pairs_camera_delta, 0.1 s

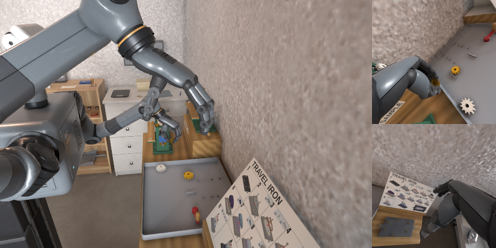R -19 -12 445, -1 90 44, 98 10 -18, 96, tips 17 -13 122, 29 106 123, 6 107 125, -18 107 121. L -76 80 1185, -1 90 43, -100 -5 9, 17, tips 17 -30 124, 25 -64 125, 6 -64 124, -14 -43 56. Base. Camera 775, 1 -90 -44

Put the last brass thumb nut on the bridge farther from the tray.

R: position x=+0 y=+0 z=+0 thumb thumb_x=+0 thumb_y=+0 thumb_z=+0 ring ring_x=+0 ring_y=+0 ring_z=+0 | L: position x=-9 y=-39 z=+37 rotation rx=+0.7 ry=-8.5 rz=-4.1 grip=-15 thumb thumb_x=+1 thumb_y=-13 thumb_z=-3 index index_x=+0 index_y=+5 index_z=-1 middle middle_x=+0 middle_y=+7 middle_z=-2 ring ring_x=+0 ring_y=+1 ring_z=+1 | base forward=+0 left=+0 turn_left=+0.0
